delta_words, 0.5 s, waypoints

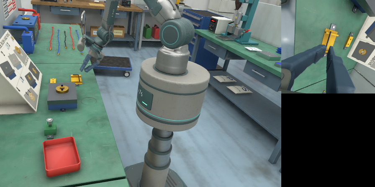R -282 551 1268, -48 86 -16, -83 -50 -24, 8. Camera 620, 5 47 88, 99 -12 0

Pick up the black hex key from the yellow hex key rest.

R left 10 down 20 near 4 tipaway 0 open 1
